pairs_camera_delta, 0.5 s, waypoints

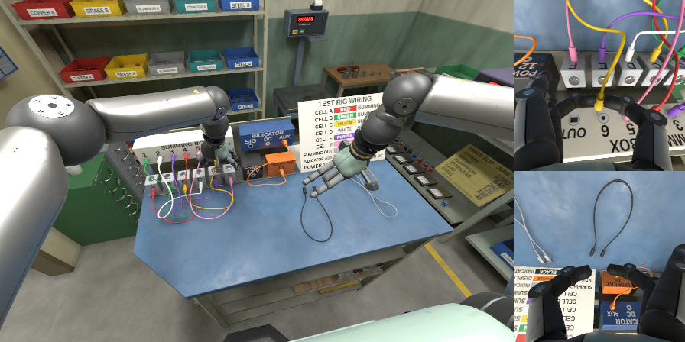R 246 31 628, -8 54 84, -93 26 -26, 21, tips 0 -20 129, 23 102 129, 0 18 131, -23 101 131. L -154 -30 759, -17 42 89, -98 6 -21, 7, tips 0 14 128, 23 -76 146, 0 -11 131, -23 -76 146. Base. Camera 1514, 0 -69 -73

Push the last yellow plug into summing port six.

R: position x=+0 y=+0 z=+1 grip=+1 thumb thumb_x=+0 thumb_y=-1 thumb_z=+1 index index_x=+0 index_y=+1 index_z=+0 middle middle_x=+0 middle_y=+0 middle_z=+0 ring ring_x=+0 ring_y=+2 ring_z=-2 | L: position x=-13 y=-9 z=+7 rotation rx=-0.5 ry=-1.8 rz=-2.3 grip=-7 thumb thumb_x=+0 thumb_y=-8 thumb_z=-5 index index_x=+0 index_y=+0 index_z=+0 middle middle_x=+0 middle_y=+13 middle_z=-7 ring ring_x=+0 ring_y=+0 ring_z=+0 | base forward=+0 left=+0 turn_left=+0.0
